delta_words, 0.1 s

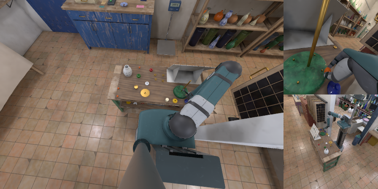R 488 929 399, -12 97 23, 89 0 45, 7, tips 15 31 124, 15 62 125, 7 44 63. Base. Head 5 67. Camera 1014, 0 92 40, 100 0 0

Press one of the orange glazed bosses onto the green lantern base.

R right 0 tipaway 0 close 7t502518494i503482493m500500500 B500500500
